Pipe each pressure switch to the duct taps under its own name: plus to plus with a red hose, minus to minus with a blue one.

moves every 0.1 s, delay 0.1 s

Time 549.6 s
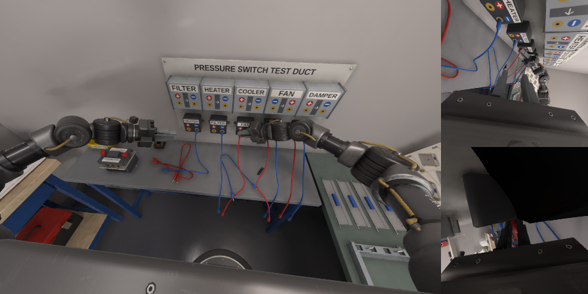C549 R523632387430553548557582494012e609586304 L452605357584542534546412495028e353575285 E506549

hold
L501499499
L501499499
R500499499500500500500
hold
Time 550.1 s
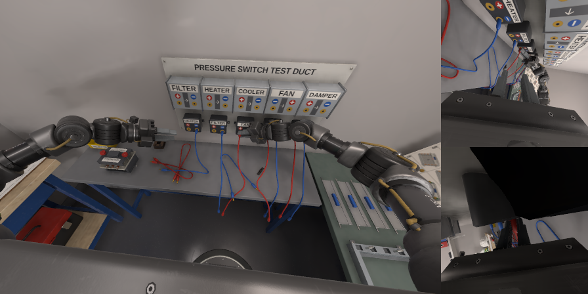C549 R523632387430553548557582494012e609586304 L452605357584542534546411495028e353575285 E506549

hold
R501499498
R501499498500500500516
hold
hold
hold
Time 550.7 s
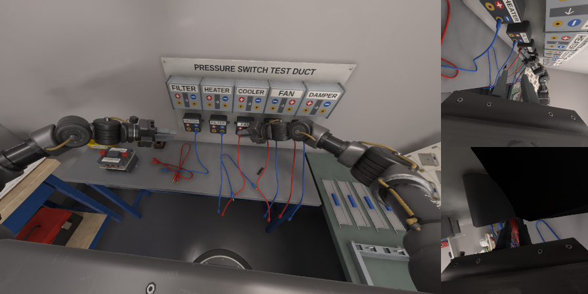C549 R523632387430553547557582494022e609586304 L452605357584542534546411495028e353575285 E506549

R501500499 L500499500501501501500
R503498497501501500500 L499496500503502503500
R507495493 L497493499508504506500
R512491486 L495493499517508512500
R514488479501498499500 L491496498524512518500
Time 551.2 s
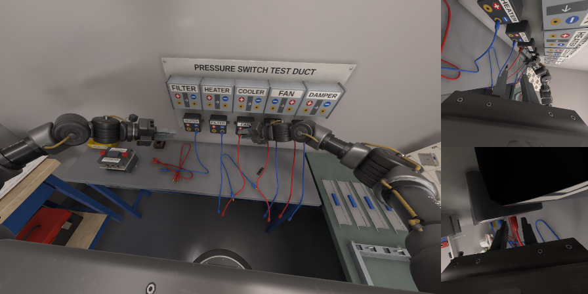C549 R525631386430553549557582494028e611586303 L452604357583544534550414490028e353574285 E506549

R513486471503495495500 L487501498531517524500
R508487464506490489500 L483506498534520528500
R503490460510484483500 L480511499535523530500
R498493458512479479500e511474501 L478513499534525530500
R494497457512475478500e506472505 L477516499532527530500
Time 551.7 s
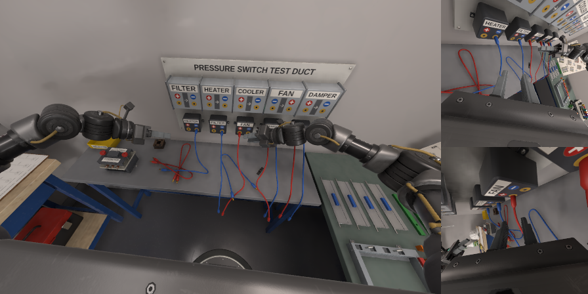C549 R529625371432558545568573508028e622581297 L445605357573558538565459436028e351569285 E506549

R491499457512473478489e499474509 L478517499531529531494
R489502457512472479500e494478511 L478519500530530532500
R488502459511472480500 L478519501528531532500
R487503460511470481500 L478520501526533532500
R487504462510469482500 L479520501524534531500
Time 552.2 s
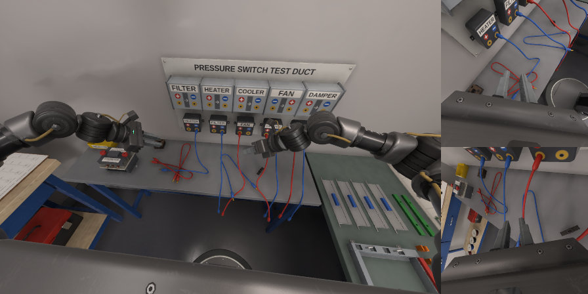C549 R525625349440574529574539554017e622569301 L433614356557572540525531408022e351566285 E506549

R487506463509468483500 L480521501523535531500
R487506465509468484500 L480521501521537532500
R488506468508467485500e472483519 L481520502519537532500
R489507472507466486500e472483518 L482520503516538532500
R490507476505464488500e470485517 L482520504514539532500
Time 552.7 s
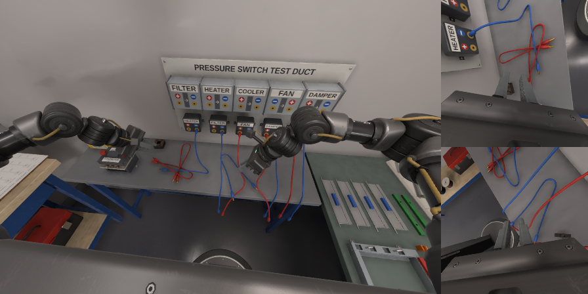C549 R519628331452587513539508592017e612561310 L423625357538583540447555436022e352566287 E506549

R491508480504464489500e469487516 L484519504512540531500
R493509484504463490500e469488514 L485518505511540531500e508501513
R494509488503463492500 L486517505509541531500e511498516
R494509491502462493500 L487516506506542531500
R496512493500463494500 L489517506504542531500
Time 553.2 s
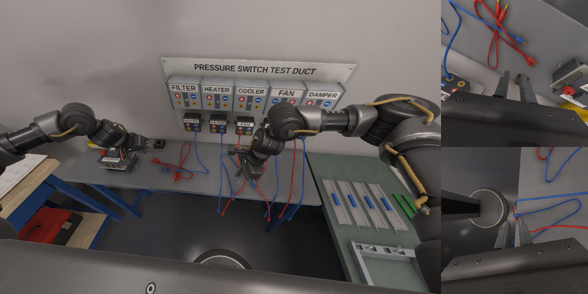C549 R514632321467594493476498597017e597554317 L415634359518590539402518503022e356566294 E506549

R496512497499462496500 L490515508502543531500
R498513499498462497500 L491516508500543530500
R498514501497461498500 L492515509497543529500e519492524
R499514502496461499500 L493514509495543529500e522485527
R499516502495462501500 L494513509493543529500e524484528
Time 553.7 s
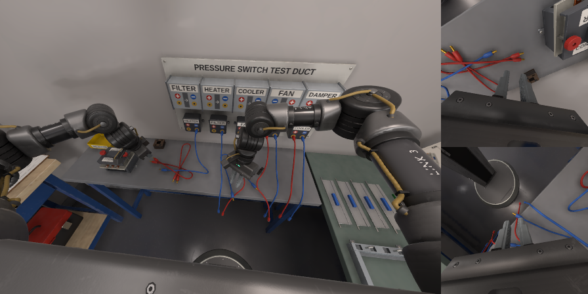C549 R513638320485595475421503561017e579552322 L410643363496594535434471570022e364567304 E506549

R500518502494463502500 L495514509491544529500e527486528
R500521502492464503500 L496514510489543528500e531489528
R500522502492468504500 L496514511487542526500e533488527
R500523502493474504500 L497514510485540525500e536492526
R500523501495481503500 L498513509485535522500e537493524
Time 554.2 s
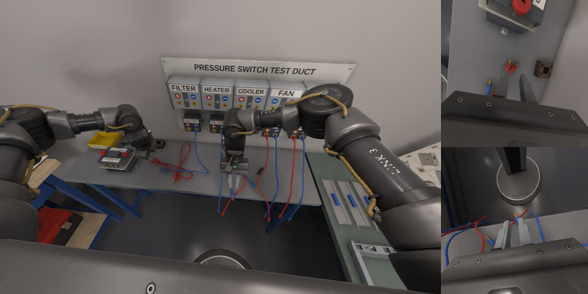C549 R512648321502591459400503502017e558553323 L407650368475592531516473595022e378560318 E506549

R500523500498490501500 L500513508488528517500e532495519
R500521499 L500512507491519512500
R501514500500500500500 L500511505495510506500
R500508500500500500500 L500510502
R500504500 L500507500
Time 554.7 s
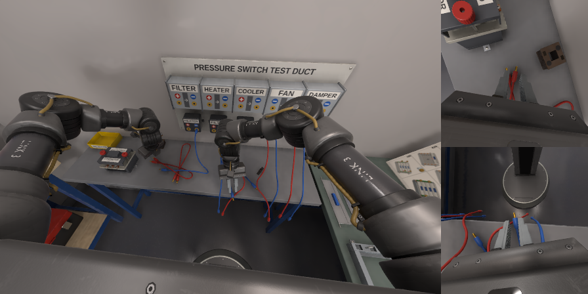C549 R512658321507589455401500485017e549560322 L406657373463589527559500581022e392558326 E506549

L500503500
R500500500
hold
hold
hold
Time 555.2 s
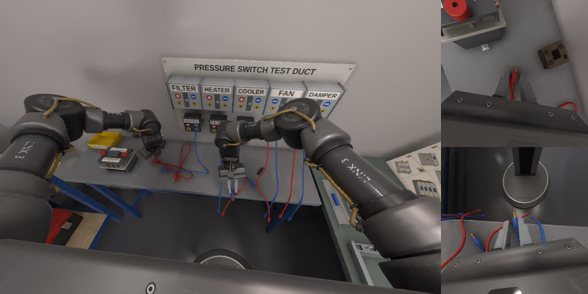C549 R512659321507589455401500485017e549561321 L406658373463589527559500581022e393560326 E506549

R500507500500501500504 L495502506500500499491
R501515500500502501500 L490505511499500498500
R501520500 L487511513499499498500
R501519501500501500500 L490517510
R500514501 L495519506500500499500
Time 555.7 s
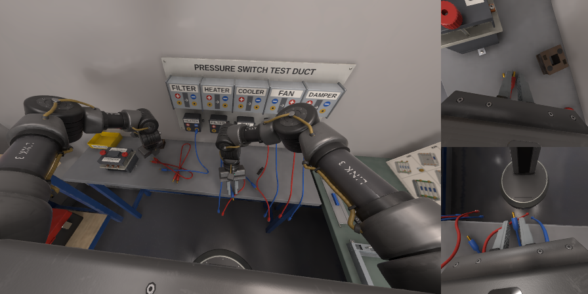C549 R513664321506589455401500486021e549564321 L403661377465590526559500581013e392561326 E506549

R500510500e498512497 L498518502
L500514500
R501504499 L501509499500500500533
L500504500
L500501500
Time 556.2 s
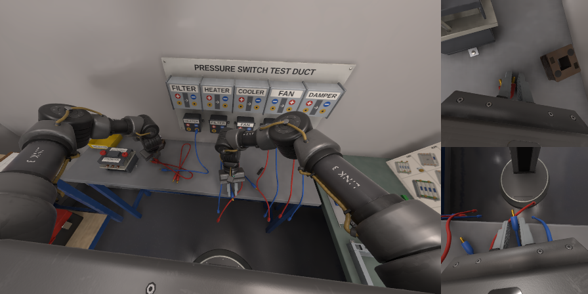C549 R513669322506589455401500487021e547569320 L401669378465590525559500581013e394566326 E506549

hold
hold
hold
hold
hold
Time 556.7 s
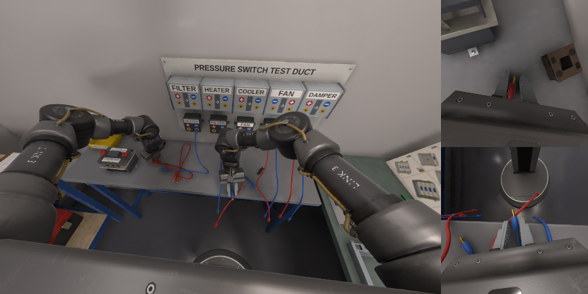C549 R513669322506589455401500487021e547569320 L401669378465590525559500581030e394567326 E506549

hold
hold
hold
hold
hold
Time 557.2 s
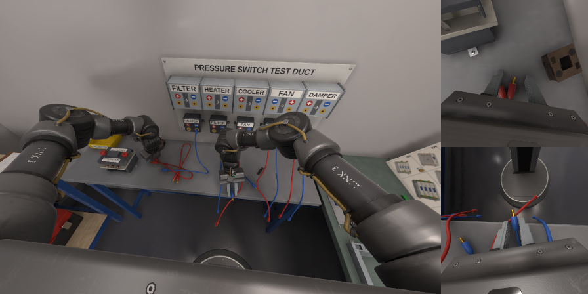C549 R513669322506589455401500487021e547569320 L401669378465590525559500581046e394567326 E506549

hold
L501500499500500500475
L505500497
L509500494
L513500492
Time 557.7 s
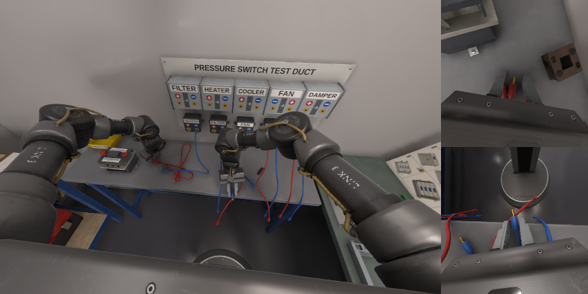C549 R513669322506589455401500487021e547569320 L402669377465590525559500581028e394567326 E506549

L513500491
L511500492
L507500494
hold
hold
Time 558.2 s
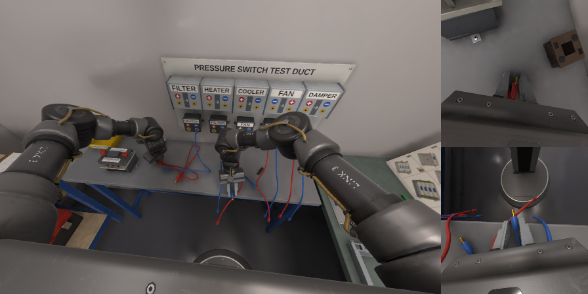C549 R513669322506589455401500487021e547569320 L407669374465590526559500581021e395567327 E506549

hold
R500501499500500500479 L500500500500500500479
hold
hold
L500500500
